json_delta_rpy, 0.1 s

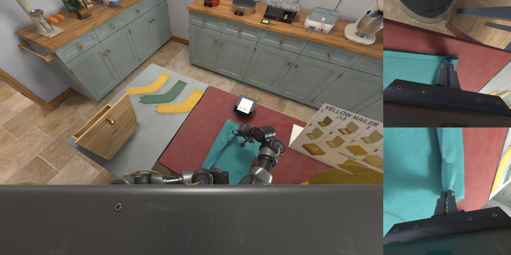R 518 -275 54, 44 32 -84, 42 75 51, 4. L 274 -70 35, 28 20 -94, 41 86 30, 4. Base. Head 0 60. Camera 117 0 824, 50 0 -87, 0 -100 0

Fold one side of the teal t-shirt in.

{"right": {"position": {"x": 0.0, "y": -1.6, "z": -7.0}, "rotation": {"roll": 1.1, "pitch": 0.0, "yaw": -0.6}, "grip": 0.06}, "left": {"position": {"x": -0.5, "y": -0.9, "z": -1.7}, "rotation": {"roll": 0.3, "pitch": -0.8, "yaw": 0.0}, "grip": 0.00}}
